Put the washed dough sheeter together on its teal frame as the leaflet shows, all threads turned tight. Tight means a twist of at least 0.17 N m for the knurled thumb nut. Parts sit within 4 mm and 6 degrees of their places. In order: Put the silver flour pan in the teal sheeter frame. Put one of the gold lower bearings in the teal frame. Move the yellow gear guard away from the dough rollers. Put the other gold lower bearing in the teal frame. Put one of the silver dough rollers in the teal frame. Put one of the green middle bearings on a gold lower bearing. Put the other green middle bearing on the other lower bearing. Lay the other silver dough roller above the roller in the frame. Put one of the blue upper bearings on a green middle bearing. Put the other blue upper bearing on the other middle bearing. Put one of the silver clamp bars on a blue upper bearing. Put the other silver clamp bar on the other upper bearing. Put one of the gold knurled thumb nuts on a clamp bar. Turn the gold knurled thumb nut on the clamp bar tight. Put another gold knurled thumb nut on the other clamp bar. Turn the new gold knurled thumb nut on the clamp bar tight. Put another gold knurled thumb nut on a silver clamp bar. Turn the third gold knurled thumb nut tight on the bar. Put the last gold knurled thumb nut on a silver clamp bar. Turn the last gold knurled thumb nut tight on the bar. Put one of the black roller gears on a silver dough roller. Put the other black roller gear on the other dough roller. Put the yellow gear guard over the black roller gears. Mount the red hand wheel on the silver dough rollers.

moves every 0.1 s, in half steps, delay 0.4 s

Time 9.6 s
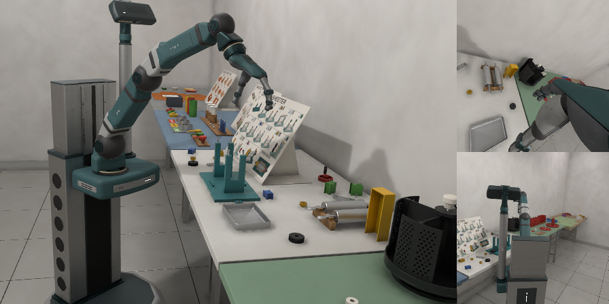C516 R517549557500600500580500439096t515488623i521606624m504606625e432542619

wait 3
Re496490503
hold
Re491480507
Re489476509
Re489472509
R500502500e489474509
Re489470509
Re489468509
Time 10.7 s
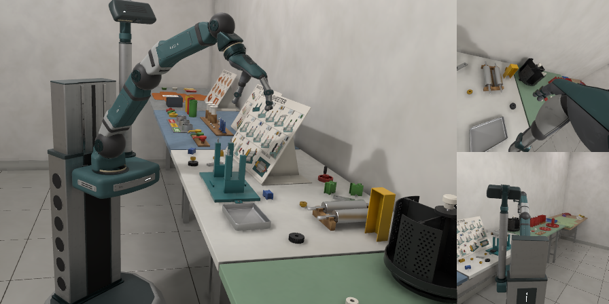C516 R518549557500600500580500439096t515488623i521606624m504606625e430538620

Re489466509
Re489464509
Re489462509
Re489460509
Re489460507
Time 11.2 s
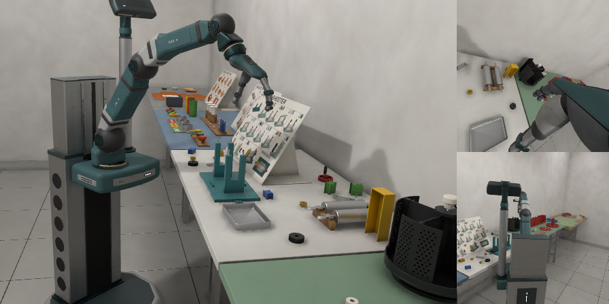C516 R518549557500600500580500439096t515488623i521606624m504606625e427530622

Re491458507
Re491458507
Re491458505
Re493456505
Re493454505
